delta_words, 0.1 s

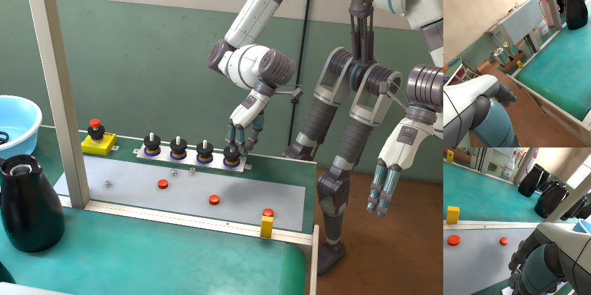R 95 877 1193, 1 100 -1, -83 0 -56, 7, tips 22 43 153, 34 69 155, 9 72 155. L 394 741 860, 0 100 0, 51 0 86, 119, tips 21 14 152, 30 -130 154, 6 -130 154. Base. Camera 992, 2 59 80, 100 -3 0

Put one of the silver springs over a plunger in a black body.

R left 23 up 16 away 37 tipaway 0 close 7t500507498i499497499m500495498 L right 0 tipaway 0m500500500 B500500500
